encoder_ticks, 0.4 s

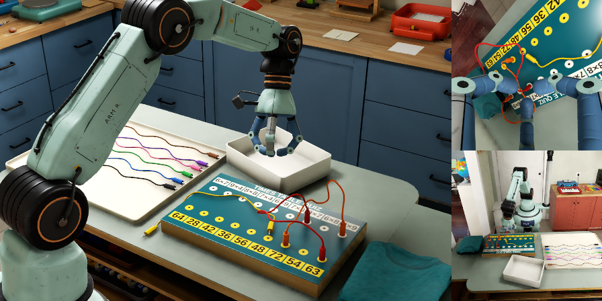R joints 11 33 74 -13 85 -30, 463 -158 998, -40 -18 -90, 84 34 -44, 21, tips 0 -20 131, 15 9 131, -15 9 130. Torso joints 249. Base. Camera -542 -748 1669, 71 51 -49, 57 -82 -2
2178,2425,2894,1902,3017,1705,21,0,-20,131,15,9,131,-15,9,130,249,0,0,2048

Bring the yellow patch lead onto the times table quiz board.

2162,2522,2884,1880,2969,1710,24,0,-20,133,17,10,133,-17,10,133,249,0,0,2048
